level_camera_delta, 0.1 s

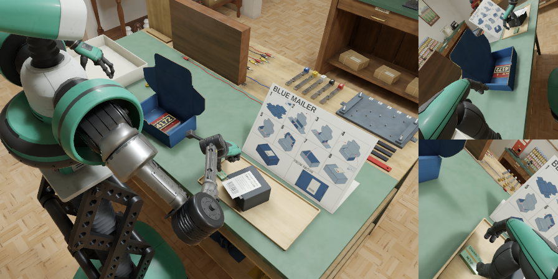R 55 964 840, -1 100 -1, 57 1 82, 48, tips 15 16 125, 24 78 126, 7 79 125, -10 40 66, -21 39 59. L -459 806 1182, 0 100 0, -100 0 4, 96, tips 15 12 123, 24 -106 124, 6 -106 125, -10 -40 66, -22 -39 60. Base. Camera 1847, 0 71 71, 100 0 0

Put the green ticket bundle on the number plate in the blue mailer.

R491502492500529500501t500501500i500500500m500501500r500500500l500500500 L500500500t500500500i500500500m500500500r500500501l500500500 B500500500
